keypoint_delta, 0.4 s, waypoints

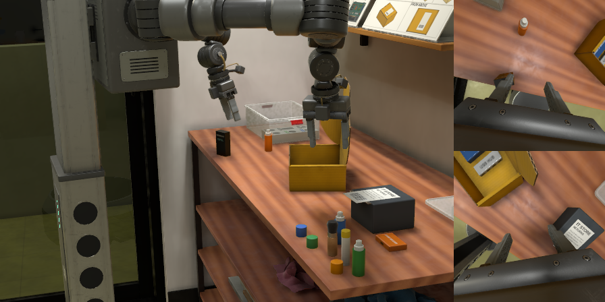R 245 452 1706, 9 99 12, 91 -3 -41, 74. L 3 486 2210, 29 96 -4, 33 -14 -93, 64. Base. Camera 1406, -1 26 96, 100 3 0

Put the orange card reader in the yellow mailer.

R529504420529486553453514470 L500500500 B500500500
